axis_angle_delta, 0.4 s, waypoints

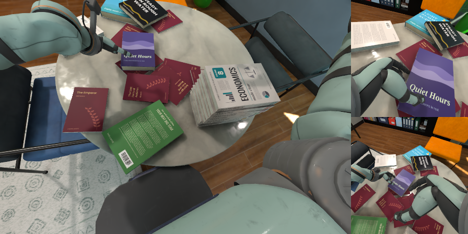R 517 -193 1040, -33 55 -77, 90 -8 -44, 41, tips 13 3 104, 13 75 105, 5 37 63. L 640 -53 785, -5 -79 -61, -82 -32 47, 41, tips 12 -3 104, 12 -76 106, 5 -37 62. Base. Head -24 49. Camera 243 -41 1136, 28 -25 -93, -37 -92 14

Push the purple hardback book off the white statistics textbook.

right position: 0.0 0.0 0.0; gripper: 4.1; thumb: 0.0 0.0 0.0; index: 0.0 0.1 0.0; middle: 0.0 0.0 0.0
left position: 2.0 3.0 2.8; rotation: 0.30 -0.90 -0.32 7.2; gripper: 4.0; thumb: 0.0 0.0 0.0; index: 0.0 0.1 -0.1; middle: 0.0 0.0 0.0
base: 0.0 0.0 0.0
head: 0.1 0.0
